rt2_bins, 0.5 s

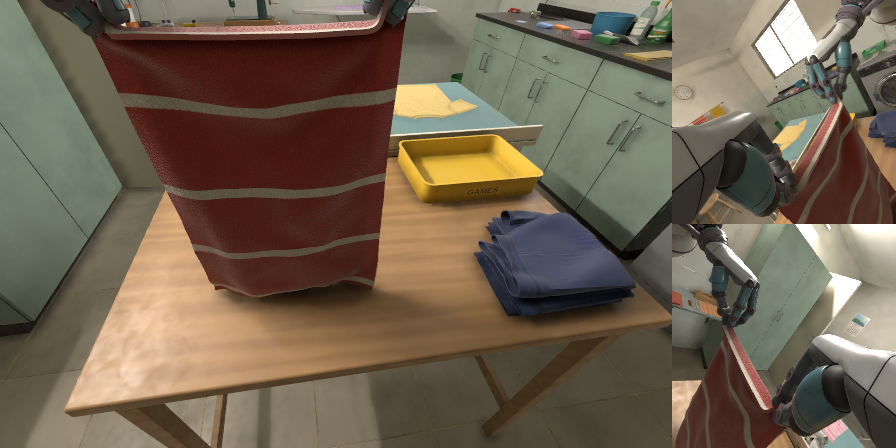R 589 -120 435, 25 25 -94, 67 65 35, 0, tips 21 47 154, 31 63 155, 4 59 153. L 588 123 435, 25 -24 -94, -66 67 -35, 0, tips 18 -44 153, 30 -61 155, 7 -63 155. Base. Head -10 42. Camera 258 -14 463, 73 -13 -67, -17 -99 0

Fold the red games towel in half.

0 148 127 101 124 133 128 255 128 128 128 128 128 128 128 128 128 148 127 101 132 133 128 255 128 128 128 128 128 128 128 128 128 128 128 128 128 128
